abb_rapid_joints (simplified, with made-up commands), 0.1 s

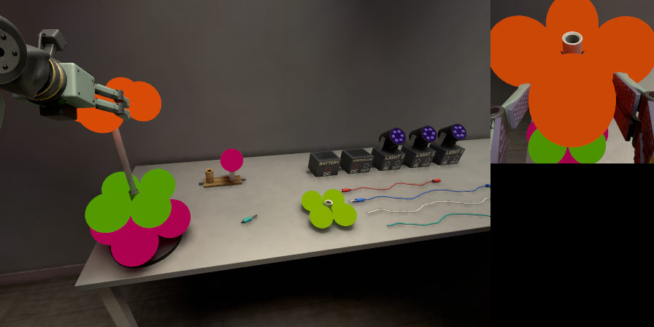R joints -67 88 30 103 108 97 -21, 744 210 450, 85 -4 -53, -4 -100 0, 84. Torso joints 610. Base. Head -9 30. Camera 245 -14 584, 86 -14 -50, -16 -99 0
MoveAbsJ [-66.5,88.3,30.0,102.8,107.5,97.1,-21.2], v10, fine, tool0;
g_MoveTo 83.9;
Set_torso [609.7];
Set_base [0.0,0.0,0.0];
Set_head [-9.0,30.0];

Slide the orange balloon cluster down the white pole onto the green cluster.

MoveAbsJ [-68.3,85.8,30.9,106.2,109.0,97.0,-22.6], v200, fine, tool0;
g_MoveTo 82.2;
